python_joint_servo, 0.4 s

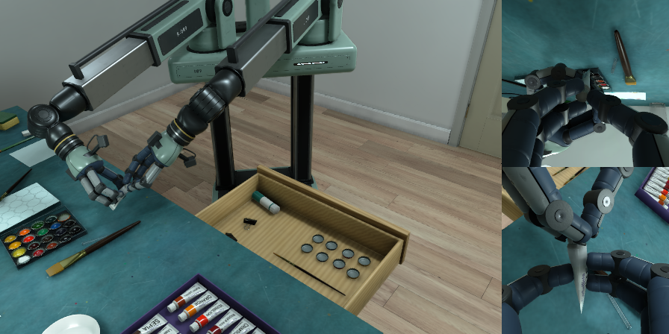R joints 34 79 212 49 -85 -42, 659 -361 178, 39 65 -65, 91 -15 40, 8, tips 0 -18 130, 12 8 130, -12 6 130. L joints -30 82 227 45 -54 -151, 646 -331 211, 16 -75 -65, 96 26 -6, 1, tips 0 10 145, 12 -9 147, -12 -6 145. Torso joints 589. Camera 1404 -72 734, -83 1 -55, 5 100 -5
right.servo_j([0.597, 1.384, 0.212, 0.864, -1.489, -0.724])
right.gripper.move(0.008)
right.move_thumb(0.000, -0.018, 0.130)
right.move_index(0.012, 0.008, 0.130)
right.move_middle(-0.012, 0.006, 0.130)
left.servo_j([-0.519, 1.439, 0.227, 0.780, -0.939, -2.642])
left.gripper.move(0.001)
left.move_thumb(0.000, 0.010, 0.145)
left.move_index(0.012, -0.009, 0.147)
left.move_middle(-0.012, -0.006, 0.145)
torso.move(0.589)

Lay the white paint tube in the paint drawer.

right.servo_j([0.597, 1.384, 0.212, 0.863, -1.490, -0.723])
right.gripper.move(0.000)
right.move_thumb(0.000, -0.012, 0.126)
right.move_index(0.012, 0.004, 0.129)
right.move_middle(-0.012, 0.002, 0.128)
left.servo_j([-0.520, 1.439, 0.226, 0.777, -0.935, -2.733])
left.gripper.move(0.000)
left.move_thumb(0.000, 0.005, 0.143)
left.move_index(0.012, -0.005, 0.145)
left.move_middle(-0.012, -0.004, 0.145)
